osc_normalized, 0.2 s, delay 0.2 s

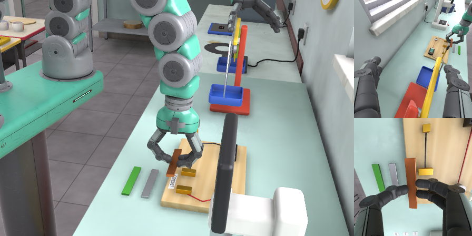R 569 -104 59, -1 0 -100, 98 21 0, 12, tips 0 -16 130, 12 13 131, -12 13 131. L 624 356 283, 48 -65 -58, -81 -58 -2, 126, tips 0 75 145, 12 -74 147, -12 -74 147. Camera 843 -834 574, -32 83 -45, 93 38 5

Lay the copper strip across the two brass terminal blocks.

[0.046, -0.009, -0.022, 0.000, 0.000, 0.000, 1.00, 0.000, 0.000, 0.000, 0.000, 0.000, 0.000, 0.000, 0.000, 0.000, 0.000, 0.000, 0.000, 0.000, 0.000, 0.000, -1.00, 0.000, 0.000, 0.000, 0.000, 0.000, 0.000, 0.000, 0.000, 0.000]
